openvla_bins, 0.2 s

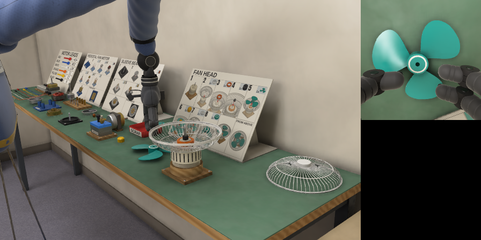R -100 45 1322, 4 96 28, -15 -27 95, 43, tips 0 -34 159, 15 32 160, -15 32 161. Base. Camera 490, -4 -96 -28

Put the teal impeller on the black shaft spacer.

128 134 128 130 174 142 72 128 128 128 128 128 128 128 128 128 128 128 128
